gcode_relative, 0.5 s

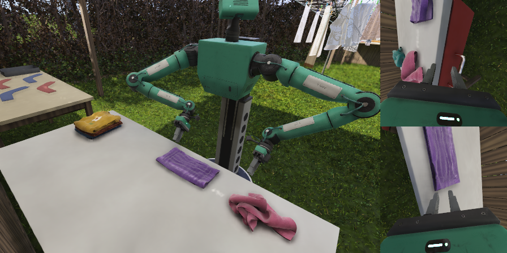R 429 -66 854, 76 21 -62, 63 0 78, 24. L 347 347 810, 76 -6 -64, -64 1 -77, 40. Base. Camera 1099 567 1461, -68 -54 -49, -64 77 3

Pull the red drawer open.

T2 G91 G1 X-15.9 Y31.7 Z-52.6 A2.0 B0.5 C2.4 S40.1
